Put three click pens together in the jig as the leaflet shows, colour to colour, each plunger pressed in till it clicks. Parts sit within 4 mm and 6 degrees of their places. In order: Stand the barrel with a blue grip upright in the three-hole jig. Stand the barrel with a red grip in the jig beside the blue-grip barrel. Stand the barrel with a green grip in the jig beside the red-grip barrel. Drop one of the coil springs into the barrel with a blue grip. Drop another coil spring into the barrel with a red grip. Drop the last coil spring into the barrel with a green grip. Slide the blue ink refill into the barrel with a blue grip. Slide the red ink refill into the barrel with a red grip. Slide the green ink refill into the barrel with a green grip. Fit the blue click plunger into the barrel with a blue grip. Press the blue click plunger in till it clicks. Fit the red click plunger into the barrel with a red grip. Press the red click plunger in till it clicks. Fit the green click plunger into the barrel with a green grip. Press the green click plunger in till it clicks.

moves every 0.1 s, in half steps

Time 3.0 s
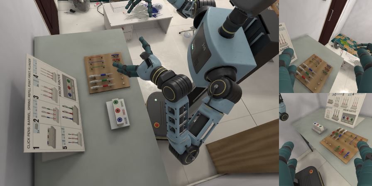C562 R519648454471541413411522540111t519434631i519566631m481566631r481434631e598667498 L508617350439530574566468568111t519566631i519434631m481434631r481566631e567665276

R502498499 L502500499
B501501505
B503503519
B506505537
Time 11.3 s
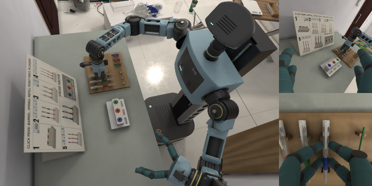C562 R468710386500600500472500596007t519489632i519512632m481511632r481489632e513667447 L529641270421530554545468584111t519566631i519434631m481434631r481566631e604692260

Rt500510496i500485493m500487493r500513493
Rm500486493
R503498501m500487494
R503488501
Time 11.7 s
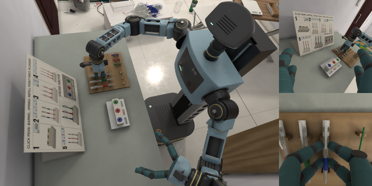C562 R468710386500600500472500596005t519490631i519511631m481510631r481489631e513667447 L529641270421530554545468584111t519566631i519434631m481434631r481566631e604692260

R503476501
R504458495498500501500
R509444486493496504500
R518432466480484513500
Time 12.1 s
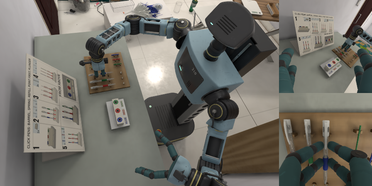C562 R468704385499600498472501596005t519490631i519511631m481510631r481489631e513665447 L529641270421530554545468584111t519566631i519434631m481434631r481566631e604692260

R529430447465470520500
R538432429449458528500
R544436419440450536500
R546442411433446539500
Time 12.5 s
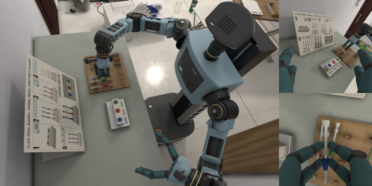C562 R474692373488595472450519585004t519490631i519511631m481510631r481489631e515665452 L529641270421530554545468583111t519566631i519434631m481434631r481566631e604692260

R549446407431444540500
R549452403431444540500
R550456400430444538500
R551462397428442539500
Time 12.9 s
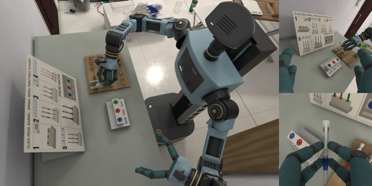C562 R482683356485572433421532553004t519490631i519511631m481510631r481489631e519672458 L529641270421530554545468584111t519566631i519434631m481434631r481566631e604691260

R548464397429442541500
R548470397427444542500
R547474395429446541500
R545482396428448539500
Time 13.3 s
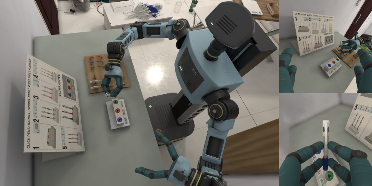C562 R491677337501537407404525509004t519490631i519511631m481510631r481489631e522684453 L529641270421530554545468584111t519566631i519434631m481434631r481566631e604691260

R543488397432450538500
R541502405442458532500
R536512416456468525500
R526522442473480514500
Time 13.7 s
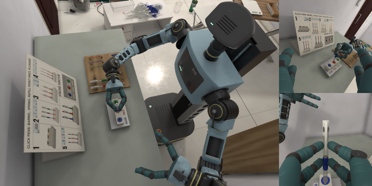C562 R499676320523505403403504477004t519490631i519511631m481510631r481489631e526696435 L529641270421530554545468584111t519566631i519434631m481434631r481566631e604691260

R517524467486490507500
R510518488
R505510497
hold
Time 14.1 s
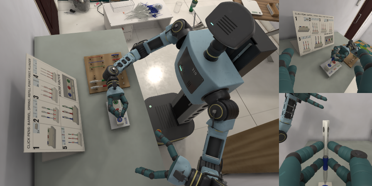C562 R501679316527500404404500473004t519490631i519511631m481510631r481489631e529699430 L529641270421530554545468584111t519566631i519434631m481434631r481566631e604691260

hold
hold
hold
R501502511498500501500
R499508516499500503500
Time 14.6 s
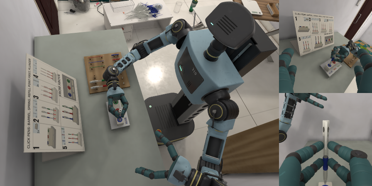C562 R501680316527500404404499473004t519490631i519511631m481510631r481489631e529699430 L529641270421530554545468584111t519566631i519434631m481434631r481566631e604691260

R499514516
R499518512
R501520506498500501500
R500522504
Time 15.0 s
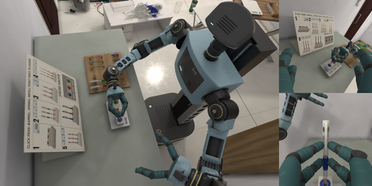C562 R501683318527500404404498473004t519490631i519511631m481510631r481489631e530701431 L529641270421530554545468584111t519566631i519434631m481434631r481566631e604691260

R501526502
R501532502
R501536502
R502536504
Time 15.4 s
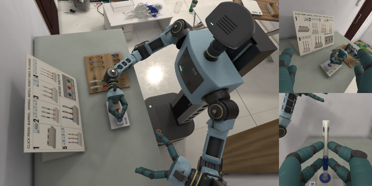C562 R501688318527499404404498473004t519490631i519511631m481510631r481489631e532702431 L529641270421530554545468584111t519566631i519434631m481434631r481566631e604691260

R501530502
R501522502
R501514502
hold
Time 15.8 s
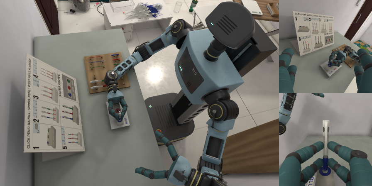C562 R501692318527499404404498473004t519490631i519511631m481510631r481489631e534704430 L529641270421530554545468584111t519566631i519434631m481434631r481566631e604691260

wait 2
Rt500504498i500493497m500494497r500506497
Rt499500500i500501500m500499500r500499500
Rt500498500i500502500m500502500r500498500
Rt500496500i500504500m500504500r500496500
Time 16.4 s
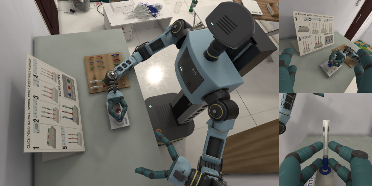C562 R501693318527499404404498473008t518488631i519513631m481512631r481487631e534704430 L529641270421530554545468584111t519566631i519434631m481434631r481566631e604691260

Rt500493500i500506500m500507500r500494500
Rr500494500
Ri500503500m500504500r500497500
Rt500499500m500501500
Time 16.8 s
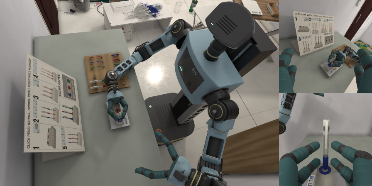C562 R501693318527499404404498473019t518482631i519518631m481518631r481482631e534704430 L529641270421530554545468584111t519566631i519434631m481434631r481566631e604691260

R501496506
R499490516
R495484530
R492480540502500499500
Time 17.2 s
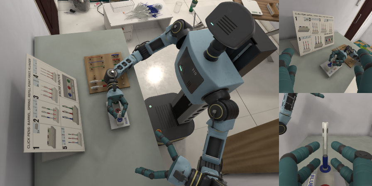C562 R500691321527499404404498473019t518482631i519518631m481518631r481482631e533704432 L529641270421530554545468584111t519566631i519434631m481434631r481566631e604691260

R487478549509506495500
R485478557520518487500
R480482562536530479500
R479486567551542469500
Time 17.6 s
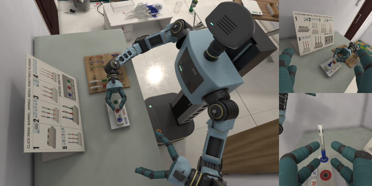C562 R497689330516513402402509485019t518482631i519518631m481518631r481482631e532700443 L529641270421530554545468583111t519566631i519434631m481434631r481566631e604692260

R475492569559550463500e465416594
R470496569565554460500e464412570
R468500568567558459500
R462504567568560458500
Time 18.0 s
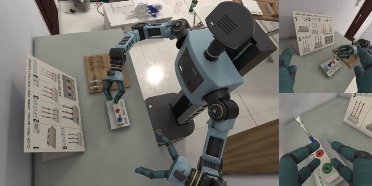C562 R491689341493549413407529524019t518482631i519518631m481518631r481482631e525686456 L529641270421530554545468584111t519566631i519434631m481434631r481566631e604691260

R460508566568560458500
R459510564570560457500
R461514563570560457500
R461516560571558459500
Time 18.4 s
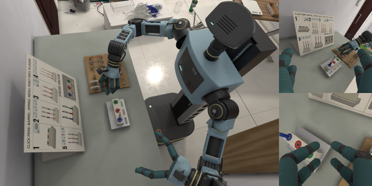C562 R483692353483582445431531566019t518482631i519518631m481518631r481482631e518675452 L529641270421530554545468584111t519566631i519434631m481434631r481566631e604691260

R462520558571558459500
R463522555569556460500
R465524550564550462500
R471524544553542468500
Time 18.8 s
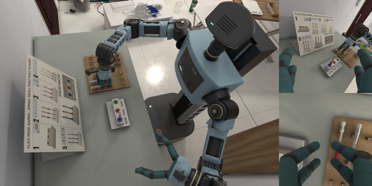C562 R476697363492599485462511592019t518482631i519518631m481518631r481482631e512666439 L529641270421530554545468584111t519566631i519434631m481434631r481566631e604691260

R478526536540530477500e487468448
R485524528524518485500e492476472
R492520520512510494500
R497512511505504497500
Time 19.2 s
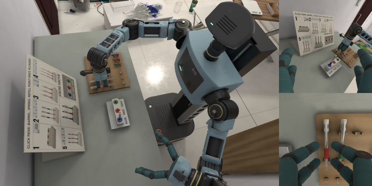C562 R473701367500600500473500596019t518482631i519518631m481518631r481482631e510662433 L529641270421530554545468584111t519566631i519434631m481434631r481566631e604691260

hold
hold
hold
R503508501
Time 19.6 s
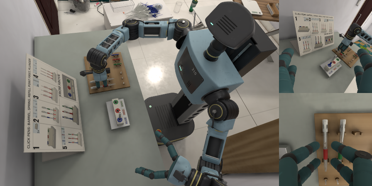C562 R473701368500600501473499596019t518482631i519518631m481518631r481482631e510662433 L529641270421530554545468584111t519566631i519434631m481434631r481566631e604692260

R503518501
R501530502
R501536502497498499500
R502536504
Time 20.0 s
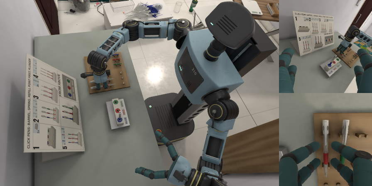C562 R473707367500600500473500596019t518482631i519518631m481518631r481482631e510663433 L529641270421530554545468584111t519566631i519434631m481434631r481566631e604692260

R502530504
R504520503
R503510501
hold
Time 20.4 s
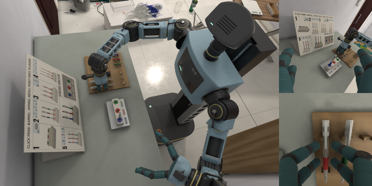C562 R473710367500600500472500596019t518482631i519518631m481518631r481482631e511665434 L529641270421530554545468584111t519566631i519434631m481434631r481566631e604692260

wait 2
Rt500506500i500494500m500495500r500505500
hold
Rt500506500i500494500m500494500r500505500
Rt500506500i500494500m500494500r500505500
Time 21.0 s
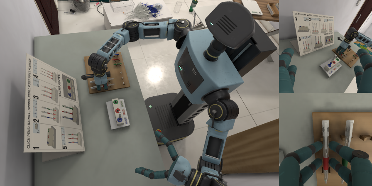C562 R473710367500600500472500596009t518488631i519513632m481513631r481486631e511665434 L529641270421530554545468584111t519566631i519434631m481434631r481566631e604692260

Rt500506500i500494500m500494500r500505500
Rt500501499i500499499m500499499r500505500
Rt500503498i500495498m500496498r500503499
Rt500507496i500490495m500490495r500507496
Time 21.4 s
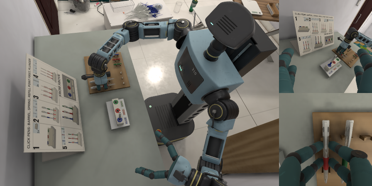C562 R473710367500600500472500596006t518489631i519512632m481512631r481489632e511665434 L529641270421530554545468584111t519566631i519434631m481434631r481566631e604692260

Rt500510496i500485493m500485494r500511494
Ri500484493m500485494r500512494
R501492502
R501480502i500485494
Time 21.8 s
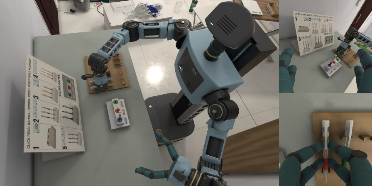C562 R473709367500600500472500596004t518490631i519511631m481511631r481490631e511665434 L529641270421530554545468584111t519566631i519434631m481434631r481566631e604692260

R504464498496498502500
R508450494494494505500
R515440485481484512500
R521438476464470521500
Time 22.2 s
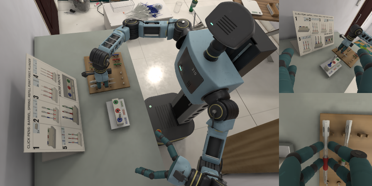C562 R474701365496600493467505594004t518490631i519511631m481510631r481489631e510663435 L529641270421530554545468584111t519566631i519434631m481434631r481566631e604692260

R528440467446456530500
R533440460434448538500
R538440456429442541500
R540442450425440543500
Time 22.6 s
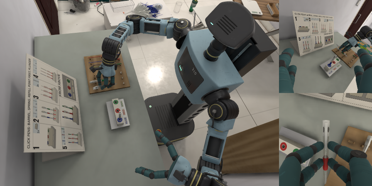C562 R480691357484587454437527573004t518490631i519511631m481510631r481489631e514666449 L529641270421530554545468583111t519566631i519434631m481434631r481566631e604692260

R540446448425438543500
R540450443424438544500
R541454440424438544500
R540458439422438545500
